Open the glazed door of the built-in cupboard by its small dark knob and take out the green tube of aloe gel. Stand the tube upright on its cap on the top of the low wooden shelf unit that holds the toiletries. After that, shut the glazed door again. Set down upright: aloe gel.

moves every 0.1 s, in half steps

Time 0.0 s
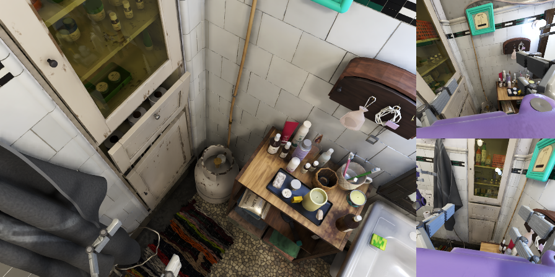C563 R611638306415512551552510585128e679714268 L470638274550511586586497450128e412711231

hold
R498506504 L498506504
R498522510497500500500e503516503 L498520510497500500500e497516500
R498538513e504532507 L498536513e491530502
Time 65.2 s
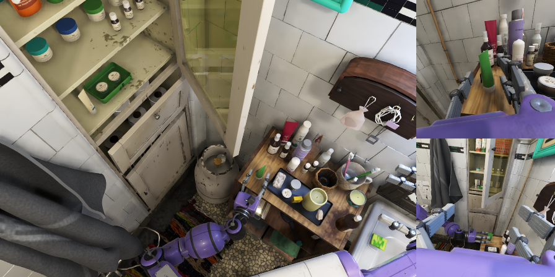C563 R611671306415512551552511585128e679746277 L552785356543509590590492458060e447796271

L493470458505490506478
L502468466511484509500
L512466471512476511472
L519464476515470514500
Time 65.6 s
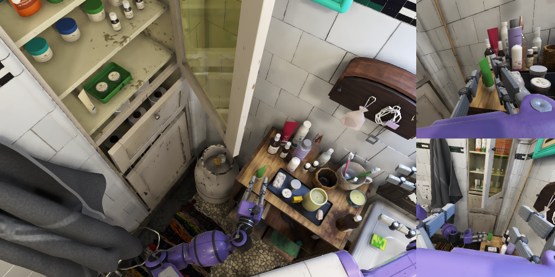C563 R611671306415512551552511584128e679746277 L551779348532505595595500468027e454801270

L523462477516470515492
L523462480517468514500
L518458487516468512497
L510450494515470511500
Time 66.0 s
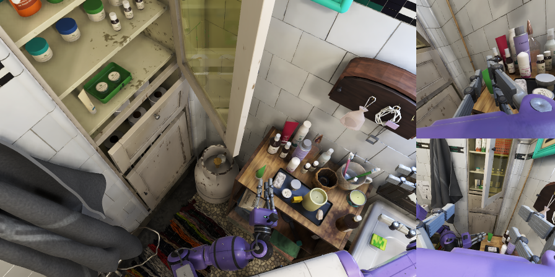C563 R611671306415512551552511584128e679746277 L555770343509496600599513492017e474808273

L500438503514472507500
L491430514511472504497
L484422522511472501495
L480418526510472499500
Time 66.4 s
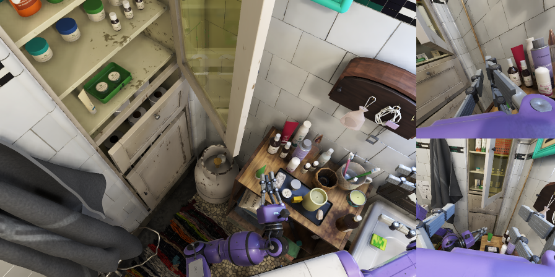C563 R611671306415512551552511584128e679746277 L554755346488487598598517514012e489807280

L475416527511474498500
L475416527511474498500
L475416527510474499496e546458553
L475414527510474499500e542452554
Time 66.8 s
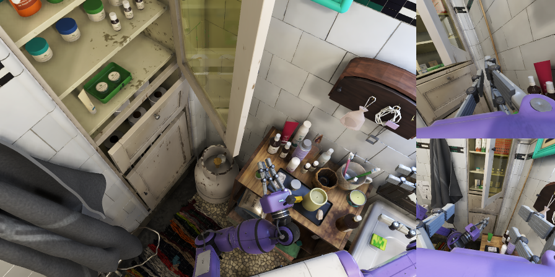C563 R611671306415512551552511584128e679746277 L549737352469480593593514534006e501800291

L475414527511474498500e539450551
L477416525511474498500e549460535
L477416525511474498494e555464524
L477416525510474499500
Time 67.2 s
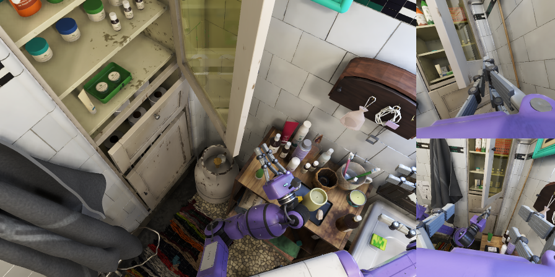C563 R611671306415512551552511584128e679746277 L543718358450473583584509553000e511791299

L477416525510474499500
L477416525511476498500
L478422524510478499500
L482430521508480501500
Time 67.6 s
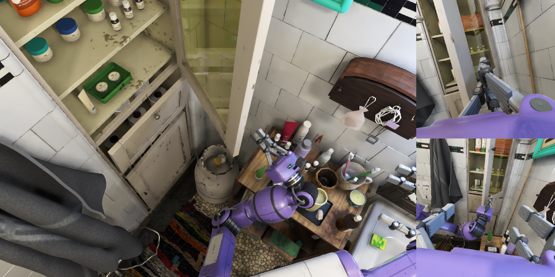C563 R611671306415512551552511584128e679746277 L538700363435468570573503569000e518777308

L485446516507484499500
L491464511506490500500
L494480505503494500500e510490502
L497492503
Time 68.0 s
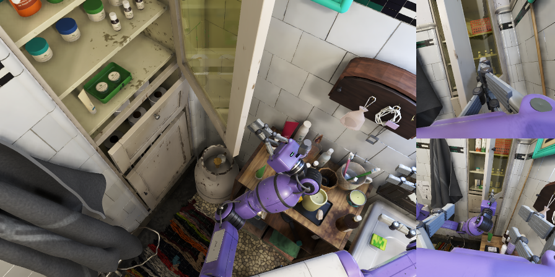C563 R611671306415512551552511584128e679746277 L536691366429466562566500575000e520770311

hold
hold
hold
hold
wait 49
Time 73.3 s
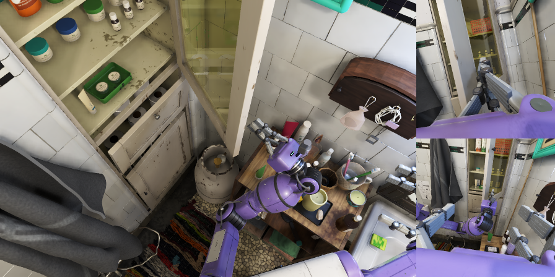C563 R611671306415512551552511584128e679746277 L536691366429466562566500575000e521770311

L466500482
L434500464
L426500464
L433500468
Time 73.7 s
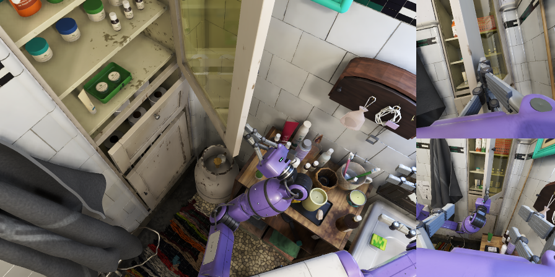C563 R611671306415512551552511585128e679746277 L525691360430466562566500575000e514775310

L427500471
L421500470e442520495
L414500471
L411500477
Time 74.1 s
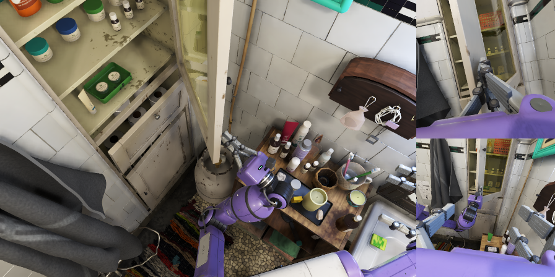C563 R611671306415512551552511585128e679746277 L508691354429466562566500575000e502780308

L412500481
L413500483
L412500487
L410500491e432512483
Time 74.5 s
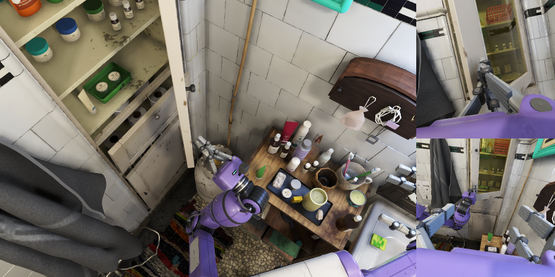C563 R611671306415512551552511585128e679746277 L489691350429466562566500575000e489784305

L410500494
L410496497
L410474488
L408458479e436476497
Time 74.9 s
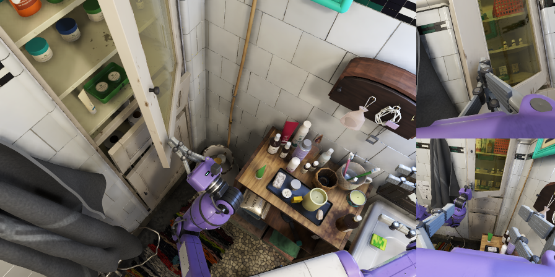C563 R611671306415512551552511584128e679746277 L469689349429466562566500575000e475785301

L410466488e412470487
L410488507e393474466
L409500518e400482455
L413502522e427494455
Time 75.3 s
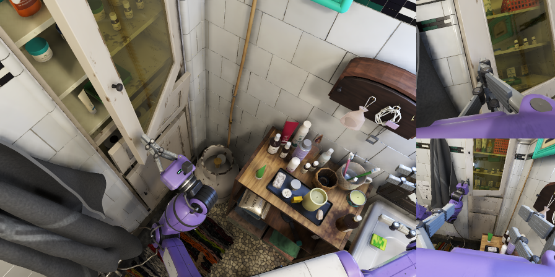C563 R611671306415512551552511584128e679746277 L449685349429466562566500575000e455779295

L419500526e452502463
L424500526
L429502528
L433502529
